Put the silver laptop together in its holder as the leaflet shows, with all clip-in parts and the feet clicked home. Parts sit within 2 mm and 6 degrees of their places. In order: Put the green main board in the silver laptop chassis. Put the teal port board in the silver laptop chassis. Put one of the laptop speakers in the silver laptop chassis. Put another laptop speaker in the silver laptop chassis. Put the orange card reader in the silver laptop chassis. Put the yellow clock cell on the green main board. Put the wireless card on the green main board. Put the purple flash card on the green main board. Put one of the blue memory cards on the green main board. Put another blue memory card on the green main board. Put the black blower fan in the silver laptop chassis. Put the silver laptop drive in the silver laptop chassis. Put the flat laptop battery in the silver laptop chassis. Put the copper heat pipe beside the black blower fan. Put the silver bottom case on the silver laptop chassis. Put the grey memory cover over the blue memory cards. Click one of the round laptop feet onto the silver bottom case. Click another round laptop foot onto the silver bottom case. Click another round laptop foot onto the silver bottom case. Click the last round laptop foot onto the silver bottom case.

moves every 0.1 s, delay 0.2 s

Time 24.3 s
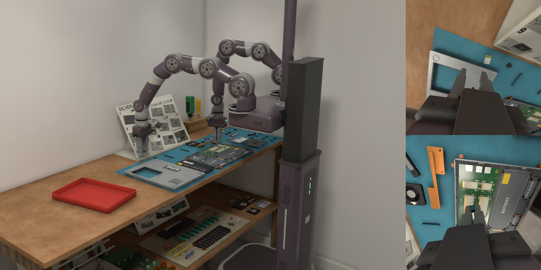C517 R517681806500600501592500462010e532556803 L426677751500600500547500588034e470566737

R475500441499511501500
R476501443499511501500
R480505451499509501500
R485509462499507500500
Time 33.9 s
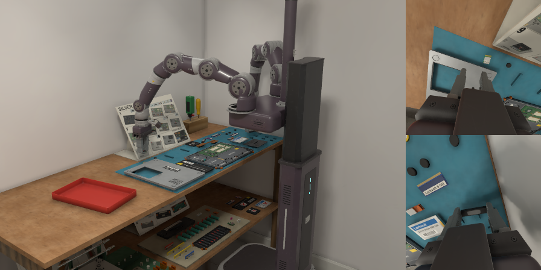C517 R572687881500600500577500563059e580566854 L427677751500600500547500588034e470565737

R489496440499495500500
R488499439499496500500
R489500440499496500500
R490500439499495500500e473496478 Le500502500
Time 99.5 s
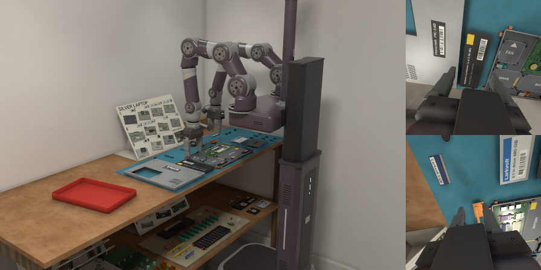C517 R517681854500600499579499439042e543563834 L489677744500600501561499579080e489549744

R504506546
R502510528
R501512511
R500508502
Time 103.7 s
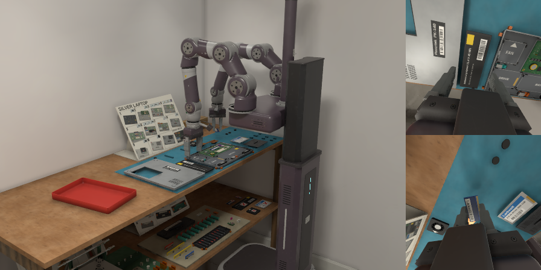C517 R520682859500600500599500515029e545563837 L489677744500600500561500579080e489549744

R503499470499465500500
R503499470499465500500
R502499469500464500500
R502499469500464500500
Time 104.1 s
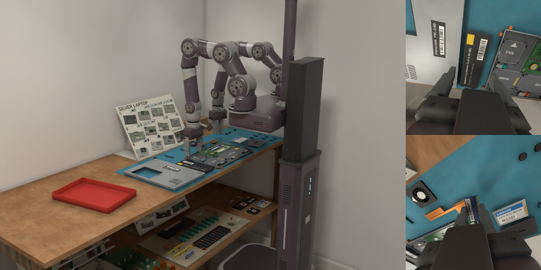C517 R520681847500600500579500562029e543560830 L489677744500600500561500579080e489549744

R503499470499465500500
R502499470499465500500
R502499470499465500500
R502499470500465500500
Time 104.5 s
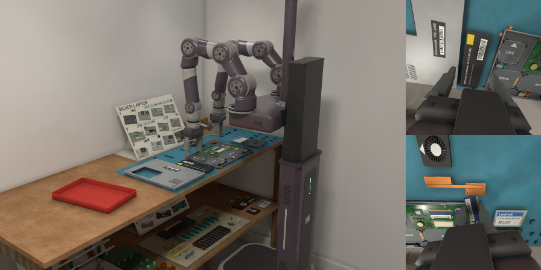C517 R521681834500600500538500593029e540558823 L489677744500600500561500579080e489549744

R503500470500465500500
R502499470499464500500
R502499470499464500500
R503499470499465500500
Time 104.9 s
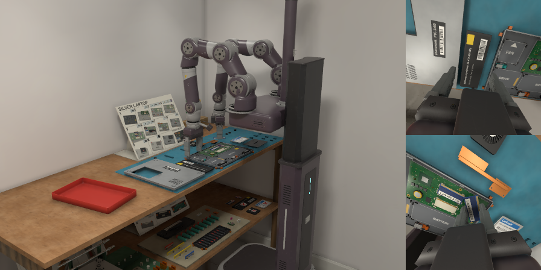C517 R521681821500600501488499599029e538557814 L489677744500600500561500579080e489549744

R503500471499466500500
R502503474499469500500
R502509478500475501500e490508485 Le501500500
R501513485500483501500e491512490
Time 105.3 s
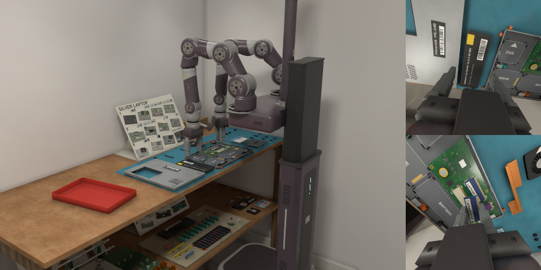C517 R522681809500600500440500580029e536556805 L489677744500600500561500579080e489549744

R501515493500492500500
R502514498500497500500
R502509500
R501506501
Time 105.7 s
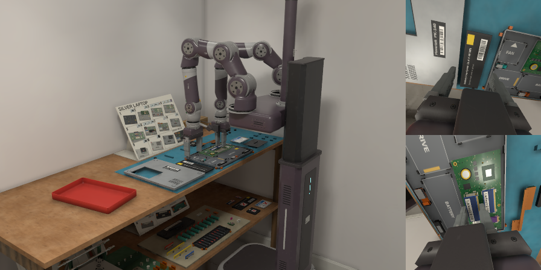C517 R522687802500600500421500561029e532561800 L488677744500600500561499579080e490550744

hold
R501500500
hold
hold
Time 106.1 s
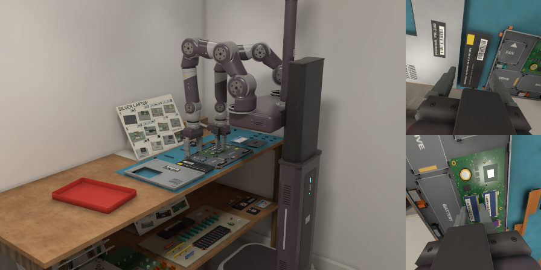C517 R522690802500600500421500561029e532563801 L488677744500600500561500579080e490549744

R501501500
R501503500
R501503499
R501503500
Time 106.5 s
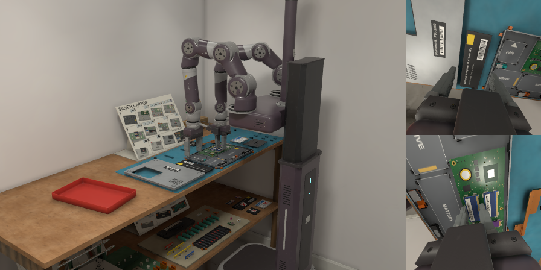C517 R522690802500600500421500561029e531564801 L489677744500600500561499579080e490549744

R501503500
R501504500
R502504500
R502506500
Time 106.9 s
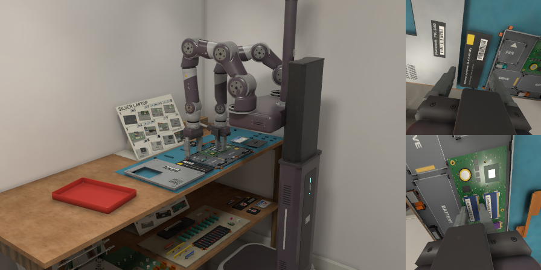C517 R522692802500600500421500561029e531565801 L489677744500600500561500579080e490549744

R502508500
R502509500
R502510500
hold
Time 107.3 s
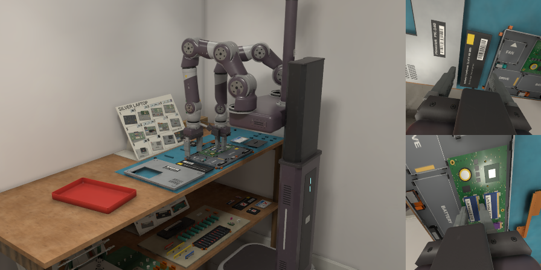C517 R522692802500600500421500561029e531566801 L489677744500600501561499579080e489549744

hold
R502505500
R502501500500500500510
R502500500500500500506
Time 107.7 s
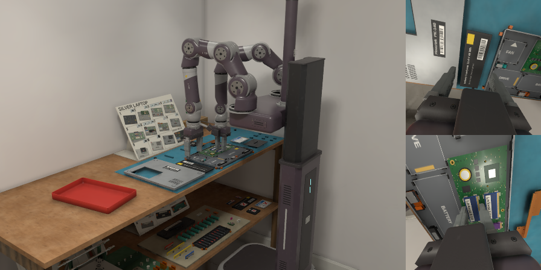C517 R522692802500600500421500561029e531566801 L489677744500600501561499579080e489550744

hold
R501499500
R501497500 L501499499
R501490500 L496499495
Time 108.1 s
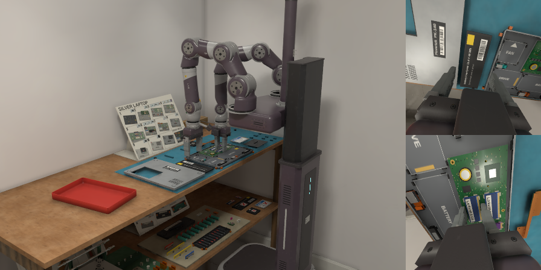C517 R523692802500600500421500561035e531566801 L488677744500600500561499579080e490549744

R500482501500502500500 L489500489
R492475507500509500500 L479500479
R483475515500518500540 L471499471
R476483521500527499540e504490507 L469498471499500501500e482500471
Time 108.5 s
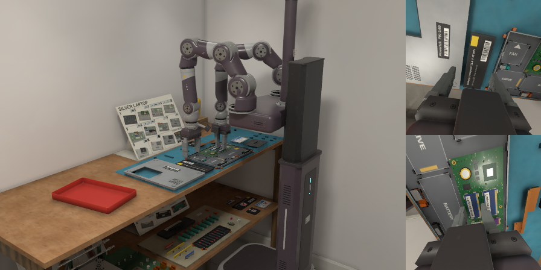C517 R522687803500600500422500563035e533562801 L485677741500600501561499579080e488549741

R472493525500531499539 L474499475e484501477
R470499528500533500500e499505510 L481499483e488500484
R470500529500533500500 L488499490e492500491
R470500529501534500500 L495499495
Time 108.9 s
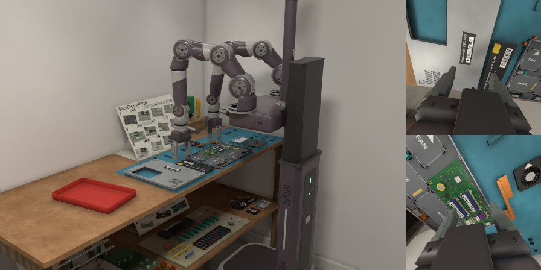C517 R511681812501600500452501588076e534558805 L474677730500600500561500579080e481550730

R470499528501534501500
R470500527501533501500
R470500527501533501500
R470500528501533500500
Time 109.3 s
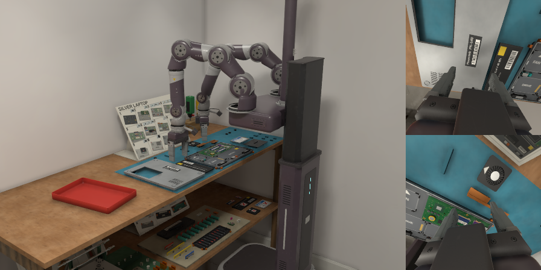C517 R498681823500600500499500600076e532563811 L472677728500600500561500579080e479550727

R471499527500533500500
R473501525500530501500
R478503521501525501500
R487507513501515501500
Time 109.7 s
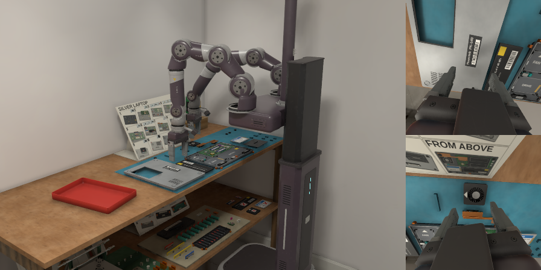C517 R486681835501600499545500589076e530572817 L471677728500600500561500579080e479550727

R495510505501507501500
R499507501
hold
hold
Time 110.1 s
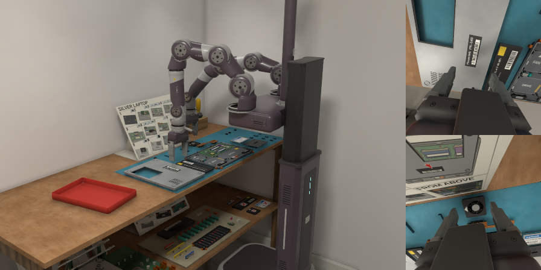C517 R481685839500600500562500579076e528580819 L472677728500600500561500579080e479550727

hold
hold
hold
R502499500
L502498501
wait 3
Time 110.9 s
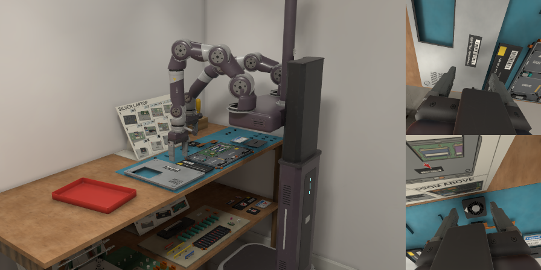C517 R480685839500600500561500579076e528581819 L472677728500600500561500579080e479550727

R502506500
R502512501
R502516501
R501516500
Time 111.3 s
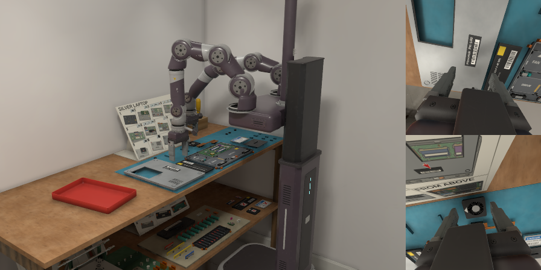C517 R480686839500600500561500579076e528582819 L472677728500600500561500579080e479550727

R501514500
R501509500
R502504500
R501501500
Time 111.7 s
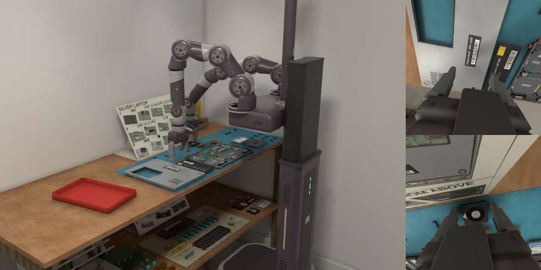C517 R481693840500600500561500579076e528588820 L472677729500600500561500579080e479550727

hold
R501499500
R501499500500500500482
hold
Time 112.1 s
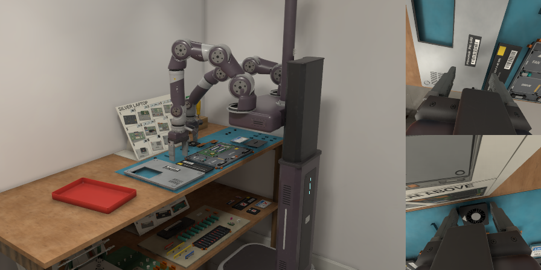C517 R481694840500600500561500579076e528590820 L472677728500600500561500579080e479550727

hold
hold
R502497500
R502489500500500500493
R501479498500501500504
